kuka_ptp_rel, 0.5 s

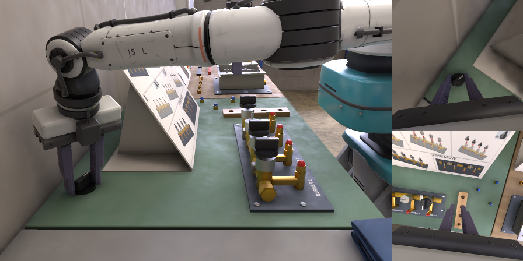R joints 121 36 -102 118 -66 84 78, 359 -120 147, 0 0 -100, 0 -100 0, 21. L joints 89 30 -96 44 103 -69 146, 679 263 16, 21 -22 -95, -73 -69 -1, 40. Torso joints 293. Base. Camera 431 757 316, 5 -93 -37, -100 -4 -3

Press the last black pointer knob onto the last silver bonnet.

R: PTP_REL {A1 0.02, A2 0.05, A3 0.02, A4 0.01, A5 0.03, A6 0.03, A7 -0.03}
L: PTP_REL {A1 3.10, A2 -0.92, A3 2.20, A4 -2.78, A5 0.71, A6 -5.78, A7 -5.86}
L: GRIP(29.8)
